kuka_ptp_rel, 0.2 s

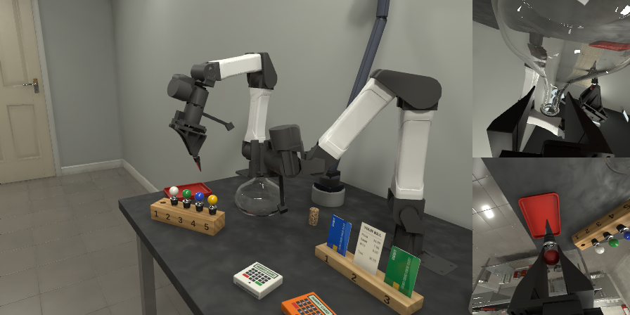R joints 9 -7 106 61 93 10, 341 -259 143, 35 0 -94, 4 100 1, 23. L joints 46 3 143 -43 31 -11, 217 -70 123, -27 -96 -11, 96 -28 1, 56. Camera 781 658 420, -53 -80 -28, -84 54 2

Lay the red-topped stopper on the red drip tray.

R: PTP_REL {A1 -1.73, A2 0.78, A3 4.13, A4 -3.55, A5 1.00, A6 1.56}
R: GRIP(12.9)
L: PTP_REL {A1 0.00, A2 0.13, A3 0.02, A4 -0.16, A5 0.00, A6 0.00}
